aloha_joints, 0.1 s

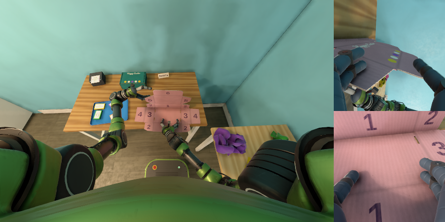R joints -41 -19 98 -25 -16 133, 469 -27 20, 86 -17 -48, -15 -99 8, 99, tips 0 -60 145, 12 56 147, -12 58 146. L joints 16 21 62 116 -100 87, 604 130 208, 15 -96 -23, 3 -23 97, 78, tips 0 48 146, 12 -48 147, -12 -45 146. Torso joints 640. Base. Head 0 61. Camera 98 1 848, 49 0 -87, 0 -100 0
[0.280, 0.372, 1.090, 2.026, -1.741, 1.524, 0.62, 0.000, 0.048, 0.146, 0.012, -0.048, 0.147, -0.012, -0.045, 0.146, -0.715, -0.325, 1.708, -0.434, -0.271, 2.322, 0.79, 0.000, -0.060, 0.145, 0.012, 0.056, 0.147, -0.012, 0.058, 0.146, 0.640, 0.000, 0.000, 0.000, 0.000, 1.060]

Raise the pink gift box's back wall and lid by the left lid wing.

[0.330, 0.194, 1.334, 2.020, -1.711, 1.587, 0.61, 0.000, 0.048, 0.146, 0.012, -0.047, 0.147, -0.012, -0.045, 0.147, -0.714, -0.322, 1.700, -0.427, -0.284, 2.317, 0.66, 0.000, -0.054, 0.146, 0.012, 0.054, 0.147, -0.012, 0.054, 0.147, 0.639, 0.000, 0.000, 0.000, -0.003, 1.060]
